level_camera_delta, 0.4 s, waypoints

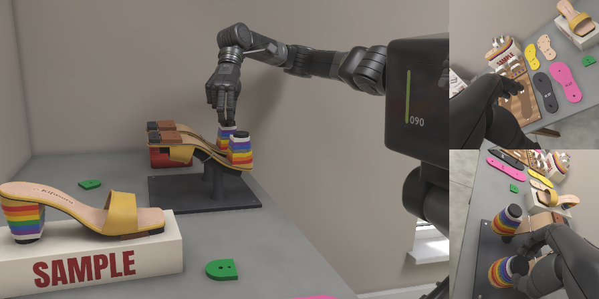R 13 178 927, 0 100 -1, -25 -1 -97, 28, tips 15 25 124, 24 68 125, 6 69 125, -9 41 57, -21 40 52. L 272 27 382, 0 100 0, 94 0 33, 96, tips 15 12 123, 21 -106 124, 4 -106 125, -13 -107 122, -28 -104 102. Base. Camera 343, 0 27 96, 100 -1 0

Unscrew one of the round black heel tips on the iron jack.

R500500500498416500499t500499500i500501500m500501500r500500501l500500500 L500500500 B500500500
